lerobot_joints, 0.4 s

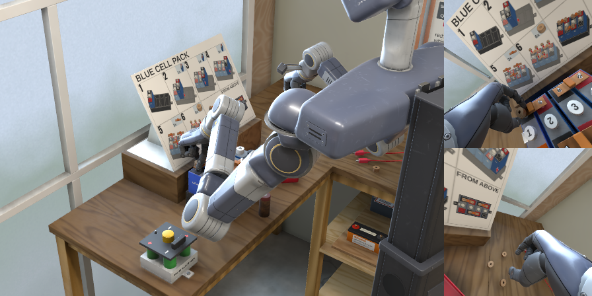R joints 25 44 -25 79 7 -83 18, 624 -296 172, 0 0 -100, 96 -29 0, 16, tips 15 25 124, 16 69 125, 7 43 74, -10 40 66, -21 39 60. L joints 27 41 -61 97 7 -93 54, 539 134 147, 0 0 -100, -96 -29 0, 2, tips 2 -35 124, 29 -58 126, 7 -45 70, -10 -42 62, -22 -41 56. Torso joints 631. Base. Camera -666 954 1085, 68 -51 -52, -60 -80 1
{"right_j1.pos": 24.8, "right_j2.pos": 43.6, "right_j3.pos": -25.3, "right_j4.pos": 79.0, "right_j5.pos": 7.1, "right_j6.pos": -82.8, "right_j7.pos": 18.0, "right_grip.pos": 17, "right_thumb_x.pos": 15.2, "right_thumb_y.pos": 24.8, "right_thumb_z.pos": 124.1, "right_index_x.pos": 15.6, "right_index_y.pos": 68.7, "right_index_z.pos": 125.3, "right_middle_x.pos": 6.7, "right_middle_y.pos": 42.9, "right_middle_z.pos": 73.8, "right_ring_x.pos": -9.7, "right_ring_y.pos": 39.8, "right_ring_z.pos": 65.8, "right_little_x.pos": -21.0, "right_little_y.pos": 39.4, "right_little_z.pos": 59.5, "left_j1.pos": 27.2, "left_j2.pos": 41.0, "left_j3.pos": -60.8, "left_j4.pos": 96.8, "left_j5.pos": 7.0, "left_j6.pos": -93.4, "left_j7.pos": 53.6, "left_grip.pos": 2, "left_thumb_x.pos": 1.8, "left_thumb_y.pos": -34.5, "left_thumb_z.pos": 123.7, "left_index_x.pos": 28.6, "left_index_y.pos": -57.9, "left_index_z.pos": 125.6, "left_middle_x.pos": 6.8, "left_middle_y.pos": -44.6, "left_middle_z.pos": 69.6, "left_ring_x.pos": -9.9, "left_ring_y.pos": -41.9, "left_ring_z.pos": 62.1, "left_little_x.pos": -22.0, "left_little_y.pos": -41.1, "left_little_z.pos": 55.5, "t1.pos": 631.4, "forward.pos": 0.0, "left.pos": 0.0, "turn_left.pos": 0.0}

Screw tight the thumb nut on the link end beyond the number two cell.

{"right_j1.pos": 24.8, "right_j2.pos": 43.6, "right_j3.pos": -25.3, "right_j4.pos": 79.0, "right_j5.pos": 7.1, "right_j6.pos": -82.8, "right_j7.pos": 18.0, "right_grip.pos": 17, "right_thumb_x.pos": 15.4, "right_thumb_y.pos": 25.2, "right_thumb_z.pos": 124.1, "right_index_x.pos": 15.6, "right_index_y.pos": 68.3, "right_index_z.pos": 125.3, "right_middle_x.pos": 6.7, "right_middle_y.pos": 43.0, "right_middle_z.pos": 74.0, "right_ring_x.pos": -9.8, "right_ring_y.pos": 39.7, "right_ring_z.pos": 65.7, "right_little_x.pos": -20.8, "right_little_y.pos": 39.5, "right_little_z.pos": 59.6, "left_j1.pos": 27.3, "left_j2.pos": 41.0, "left_j3.pos": -60.8, "left_j4.pos": 96.8, "left_j5.pos": 7.0, "left_j6.pos": -93.4, "left_j7.pos": 53.6, "left_grip.pos": 14, "left_thumb_x.pos": 17.6, "left_thumb_y.pos": -26.2, "left_thumb_z.pos": 123.8, "left_index_x.pos": 14.9, "left_index_y.pos": -65.2, "left_index_z.pos": 125.1, "left_middle_x.pos": 6.8, "left_middle_y.pos": -44.7, "left_middle_z.pos": 68.9, "left_ring_x.pos": -9.9, "left_ring_y.pos": -41.9, "left_ring_z.pos": 62.2, "left_little_x.pos": -21.8, "left_little_y.pos": -41.1, "left_little_z.pos": 55.6, "t1.pos": 631.4, "forward.pos": 0.0, "left.pos": -0.1, "turn_left.pos": 0.0}
